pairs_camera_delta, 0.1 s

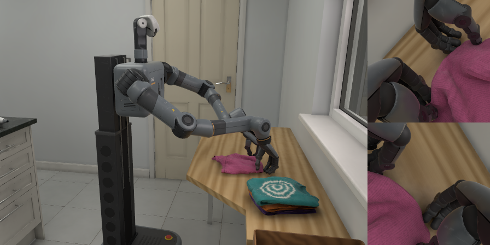R 371 217 1479, -32 94 15, 90 25 35, 30, tips 16 23 123, 26 69 124, 6 70 125, -15 71 121. L 349 174 1600, -8 96 28, -90 -19 40, 0, tips 18 -43 121, 25 -59 126, 6 -59 125, -13 -50 121. Base. Camera 614, 0 -97 -26

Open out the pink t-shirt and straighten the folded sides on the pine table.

R: position x=-2 y=+2 z=+0 rotation rx=-0.1 ry=-0.1 rz=+0.3 grip=-19 thumb thumb_x=+2 thumb_y=+19 thumb_z=-5 index index_x=-1 index_y=-10 index_z=-3 middle middle_x=+0 middle_y=-5 middle_z=-2 ring ring_x=+1 ring_y=-7 ring_z=+0 | L: position x=+0 y=+0 z=+0 rotation rx=+0.0 ry=+0.0 rz=+0.0 thumb thumb_x=+5 thumb_y=-32 thumb_z=-18 index index_x=-2 index_y=+27 index_z=-13 middle middle_x=+0 middle_y=+14 middle_z=-6 ring ring_x=+0 ring_y=+0 ring_z=+0 | base forward=+0 left=+0 turn_left=+0.0
